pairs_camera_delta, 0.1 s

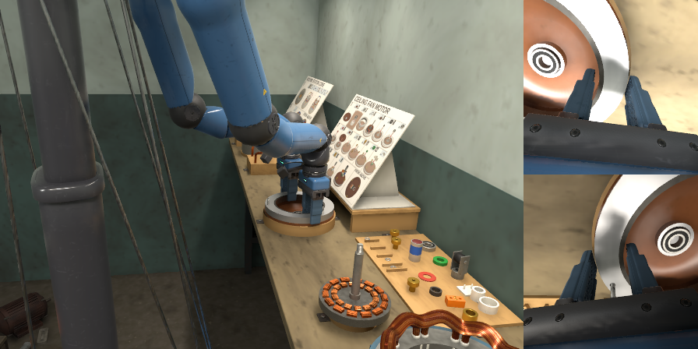R 138 116 1146, -2 95 32, -34 -31 89, 39. L 84 62 1299, -2 95 32, -36 -30 88, 40. Base. Camera 515, 2 -95 -32

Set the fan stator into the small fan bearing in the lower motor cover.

R: position x=+2 y=-15 z=-7 rotation rx=+0.0 ry=+0.2 rz=+0.1 | L: position x=-1 y=-14 z=-5 rotation rx=+0.4 ry=+0.7 rz=+0.9 | base forward=+0 left=+0 turn_left=+0.0
